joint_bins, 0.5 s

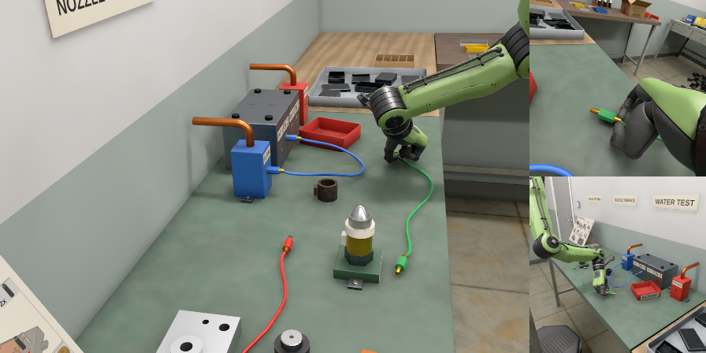R joints -18 32 90 -98 162, 217 -486 864, 17 -30 -94, -88 -47 -1, 0, tips 17 37 105, 18 58 107, 6 44 65, -10 41 58. Torso joints 896. Base. Camera 493 664 1417, 3 -89 -45, -100 -1 -5

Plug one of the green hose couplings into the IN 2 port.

134 154 134 141 86 0 128 128 128 128 128 128 128 129 127 128 129 127 128 128 128 128
